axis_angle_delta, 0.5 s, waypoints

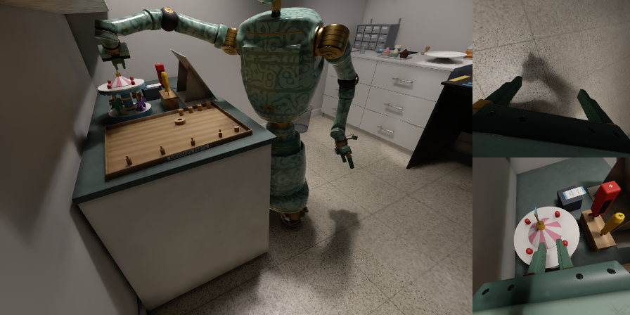R 520 -591 1064, -38 -62 -69, -86 52 0, 21. L -123 392 443, 7 46 -89, 84 45 30, 110. Base. Camera 1104 468 1233, -67 -49 -55, -56 83 -6

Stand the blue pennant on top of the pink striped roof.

right position: -2.1 6.8 0.5; rotation: 0.68 0.27 -0.68 0.4
left position: 0.0 0.0 0.0; rotation: -0.29 -0.88 0.37 0.2
base: 0.0 0.0 -0.1
